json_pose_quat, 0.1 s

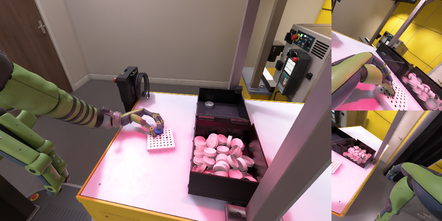R 568 -74 278, 0 0 -100, 100 0 0, 118, tips 15 -28 141, 23 110 144, 6 110 144. L 655 296 29, 90 -32 -31, -37 -92 -13, 29, tips 16 -15 147, 23 -47 143, 6 -71 144. Camera 803 -155 468, -19 78 -59, 98 21 -4
{"right": {"position": [0.568, -0.074, 0.278], "rotation": [0.001, -0.707, -0.708, 0.000], "gripper": 0.118, "thumb": [0.015, -0.028, 0.141], "index": [0.023, 0.110, 0.144], "middle": [0.006, 0.110, 0.144]}, "left": {"position": [0.655, 0.296, 0.029], "rotation": [0.061, 0.786, -0.193, 0.585], "gripper": 0.029, "thumb": [0.016, -0.015, 0.147], "index": [0.023, -0.047, 0.143], "middle": [0.006, -0.071, 0.144]}}

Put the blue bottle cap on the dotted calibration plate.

{"right": {"rotation": [0.000, -0.706, -0.708, 0.000]}, "left": {"position": [0.655, 0.297, 0.032], "rotation": [0.060, 0.786, -0.193, 0.585], "gripper": 0.025, "thumb": [0.015, -0.017, 0.147], "index": [0.023, -0.046, 0.143], "middle": [0.006, -0.067, 0.143]}}
